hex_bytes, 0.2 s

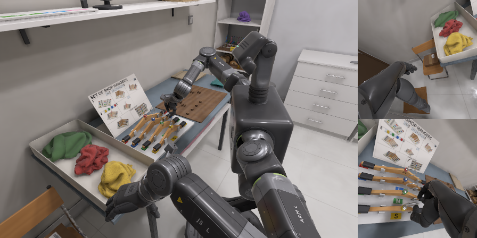R -50 610 942, 0 100 0, -53 0 85, 10, tips 18 29 107, 18 64 108, 7 43 74, -10 40 66, -21 39 59. L -119 512 296, 0 100 0, 98 0 -18, 96, tips 15 12 123, 21 -106 124, 4 -106 125, -13 -107 122, -28 -104 102. Base. Camera 806, 0 57 82, 100 0 0

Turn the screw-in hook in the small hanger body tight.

8068028018067FC2D2E5B8008008008008008008008008008008008008008008008058017FE800800800000800800800800800800800800800800800800800800800800800800
